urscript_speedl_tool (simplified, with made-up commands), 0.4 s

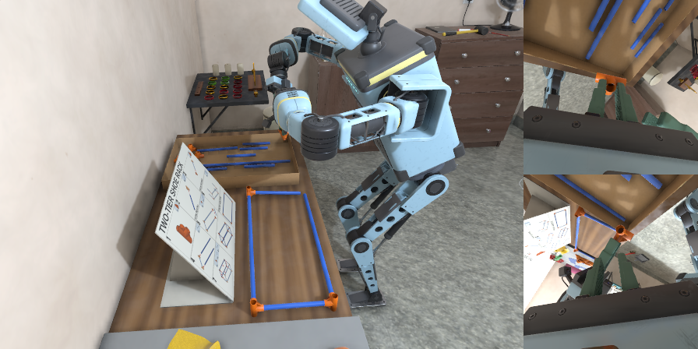R 57 526 1253, 1 71 -70, 69 50 52, 23. L 64 587 1197, -2 83 56, -40 -52 76, 15. Base. Camera 770, -2 55 83, 100 3 0

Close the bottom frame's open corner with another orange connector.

right: speedl(in_tool([-0.001, -0.005, 0.041, 0.01, -0.02, 0.01]), a=5)
right: rq_move(201)
left: speedl(in_tool([0.006, -0.011, -0.097, -0.43, -0.09, 0.87]), a=5)
left: rq_move(255)
set_base([0.000, 0.000, 0.000])
